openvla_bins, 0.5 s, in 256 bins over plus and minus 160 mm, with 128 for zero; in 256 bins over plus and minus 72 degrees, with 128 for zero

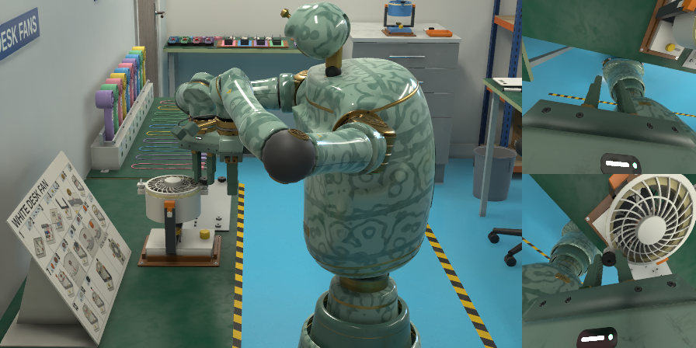R -135 10 1816, -1 94 34, -91 -15 38, 24. L -60 26 1615, 0 94 34, 1 -34 94, 26. Base. Camera 807, 1 -94 -33

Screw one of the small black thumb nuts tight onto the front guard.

128 129 129 127 199 154 0 128 128 128 128 128 128 61 128 128 128
